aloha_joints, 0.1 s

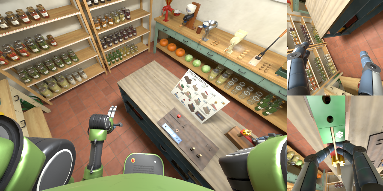R joints 75 35 47 27 -51 156, 302 -804 140, 17 16 -97, -53 85 5, 0, tips 0 -9 145, 12 8 146, -12 9 146. L joints 0 -29 140 0 -107 0, 370 220 271, 69 0 -72, -72 0 -69, 126, tips 0 75 145, 12 -74 147, -12 -74 147. Torso joints 815. Base. Camera 101 1 988, 54 3 -84, 6 -100 0
[0.003, -0.503, 2.448, 0.000, -1.874, -0.002, 1.00, 0.000, 0.075, 0.145, 0.012, -0.074, 0.147, -0.012, -0.074, 0.147, 1.316, 0.602, 0.819, 0.472, -0.883, 2.722, 0.00, 0.000, -0.009, 0.145, 0.012, 0.008, 0.146, -0.012, 0.009, 0.146, 0.815, 0.000, 0.000, 0.000]

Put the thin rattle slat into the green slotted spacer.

[0.003, -0.503, 2.448, 0.000, -1.874, -0.002, 1.00, 0.000, 0.075, 0.145, 0.012, -0.074, 0.147, -0.012, -0.074, 0.147, 1.315, 0.602, 0.819, 0.472, -0.882, 2.722, 0.02, 0.000, -0.011, 0.145, 0.012, 0.010, 0.146, -0.012, 0.011, 0.146, 0.815, 0.000, 0.000, 0.000]
